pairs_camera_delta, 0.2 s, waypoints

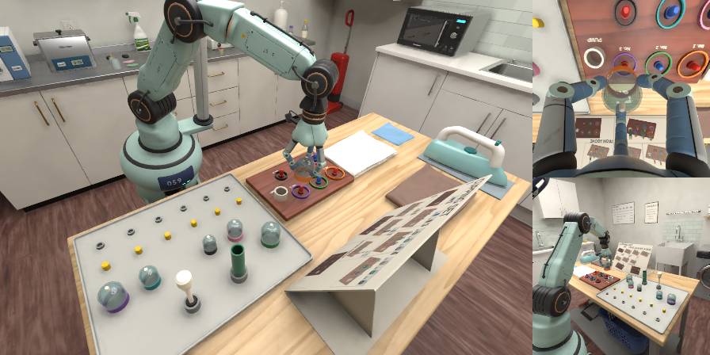R 112 -35 741, -5 76 65, 99 -4 12, 51, tips 0 -32 146, 30 16 146, -30 17 146. Base. Camera 588, 4 -76 -65

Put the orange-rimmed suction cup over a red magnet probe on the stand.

position x=+42 y=-20 z=+27 rotation rx=+0.2 ry=+0.2 rz=-0.3 grip=-15 thumb thumb_x=+0 thumb_y=+15 thumb_z=-5 index index_x=-22 index_y=-11 index_z=-9 middle middle_x=+21 middle_y=-13 middle_z=-9
